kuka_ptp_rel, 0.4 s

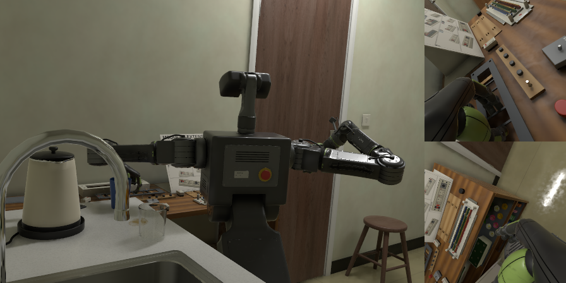R joints 97 126 -73 129 -46 79 -94, 238 -332 243, 14 95 -29, 50 -32 -81, 96, tips 15 -12 123, 21 106 124, 4 106 125, -13 107 122, -28 104 102. L joints 76 67 -83 77 121 -68 -72, 484 373 23, 0 0 -100, -31 95 0, 24, tips 15 -26 125, 24 -66 126, 6 -66 126, -10 -40 66, -21 -39 60. Torso joints 349. Base. Camera -1381 457 534, 96 -23 -14, -22 -97 6

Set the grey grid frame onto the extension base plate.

L: PTP_REL {A1 1.34, A2 0.41, A3 0.64, A4 0.65, A5 -0.37, A6 -1.51, A7 1.36}
L: GRIP(7.2)
L: SET_thumb({thumb_x 2.8, thumb_y -21.5, thumb_z -8.9})
L: SET_index({index_x -1.6, index_y 9.9, index_z -5.0})
L: SET_middle({middle_x -0.8, middle_y 9.2, middle_z -5.1})
L: SET_ring({ring_x 0.1, ring_y -0.1, ring_z -4.7})
L: SET_little({little_x 0.7, little_y -0.5, little_z -3.9})
